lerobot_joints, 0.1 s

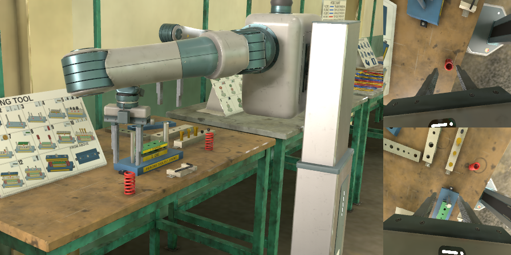R joints 82 37 -79 120 -92 98 -11, 512 -145 202, 0 0 -100, -100 -5 0, 68. L joints 83 62 -98 137 76 -83 3, 413 286 108, 1 0 -100, -96 -28 -1, 58. Torso joints 739. Base. Camera -402 1490 579, 43 -87 -24, -89 -45 3
{"right_j1.pos": 82.3, "right_j2.pos": 37.1, "right_j3.pos": -78.7, "right_j4.pos": 119.9, "right_j5.pos": -92.2, "right_j6.pos": 98.5, "right_j7.pos": -10.8, "right_grip.pos": 53, "left_j1.pos": 82.5, "left_j2.pos": 61.5, "left_j3.pos": -98.3, "left_j4.pos": 137.1, "left_j5.pos": 76.1, "left_j6.pos": -82.8, "left_j7.pos": 3.3, "left_grip.pos": 45, "t1.pos": 739.2, "forward.pos": 0.0, "left.pos": 0.0, "turn_left.pos": 0.0}

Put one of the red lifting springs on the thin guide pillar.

{"right_j1.pos": 83.4, "right_j2.pos": 47.9, "right_j3.pos": -77.8, "right_j4.pos": 121.1, "right_j5.pos": -90.2, "right_j6.pos": 98.2, "right_j7.pos": -26.0, "right_grip.pos": 53, "left_j1.pos": 82.0, "left_j2.pos": 61.7, "left_j3.pos": -98.5, "left_j4.pos": 137.9, "left_j5.pos": 75.6, "left_j6.pos": -82.7, "left_j7.pos": 4.0, "left_grip.pos": 45, "t1.pos": 738.5, "forward.pos": 0.0, "left.pos": 0.0, "turn_left.pos": 0.0}
